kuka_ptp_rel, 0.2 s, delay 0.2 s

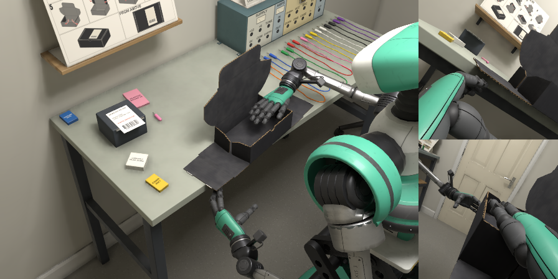R joints 41 29 -27 80 105 -89 -67, 466 -88 856, -24 46 -85, -3 87 48, 29, tips 54 105 74, 27 143 97, 5 154 102, -17 145 98, -40 123 85. L joints -32 13 9 111 141 -38 -54, 368 193 807, 46 -88 -11, -86 -42 -28, 96, tips 15 12 123, 21 -106 124, 4 -106 125, -13 -107 122, -27 -103 103. Torso joints 229. Base. Camera -211 848 1862, 53 -50 -68, -69 -73 0

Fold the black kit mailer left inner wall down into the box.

R: PTP_REL {A1 0.08, A2 0.02, A3 -0.07, A4 0.06, A5 -0.14, A6 -0.01, A7 0.01}
R: GRIP(29.6)
R: SET_thumb({thumb_x 1.2, thumb_y 0.2, thumb_z 0.0})
